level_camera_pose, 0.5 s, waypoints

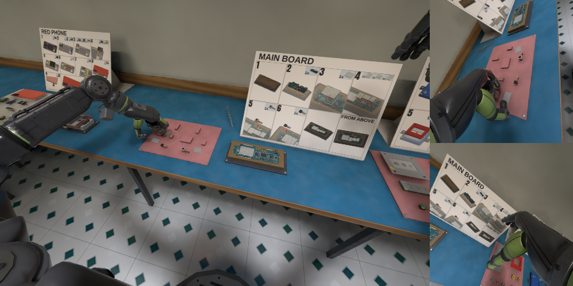R 385 117 341, 0 100 0, 27 0 96, 96, tips 15 -12 123, 21 106 124, 4 106 125, -13 107 122, -28 104 102. L -222 413 463, 0 100 0, -92 0 -39, 20, tips 17 -23 106, 17 -72 107, 6 -43 74, -10 -40 66, -21 -39 60. Base. Head 16 44. Camera 443, 0 70 72, 100 0 0
R596529335500600500527500596096t500500500i500500500m500500500r500500500l500500500 L444603366500600500408500461020t500500500i500500500m500500500r500500500l500500500 B500500500 E500500

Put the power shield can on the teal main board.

L445606366501600500403501522016t500499500i500502499m500500499r500500501l500500499
